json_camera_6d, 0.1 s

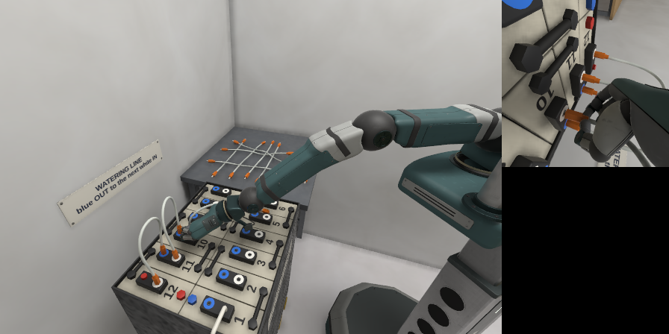R -196 193 748, -66 18 73, -62 42 -66, 0, tips 17 39 104, 18 57 110, 7 45 63. Base. Camera 1479, -1 -84 -54
{"arm": {"position": [-0.196, 0.193, 0.748], "rotation": [0.432, 0.887, 0.165, -0.616, 0.424, -0.664], "gripper": 0.000, "thumb": [0.017, 0.039, 0.104], "index": [0.018, 0.057, 0.110], "middle": [0.007, 0.045, 0.063]}, "base": [0.000, 0.000, 0.000]}

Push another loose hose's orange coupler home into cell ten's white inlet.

{"arm": {"position": [-0.195, 0.207, 0.760], "rotation": [0.436, 0.884, 0.169, -0.615, 0.429, -0.662], "gripper": 0.000, "thumb": [0.022, 0.062, 0.088], "index": [0.025, 0.029, 0.086], "middle": [0.007, 0.045, 0.062]}, "base": [0.000, 0.000, 0.000]}
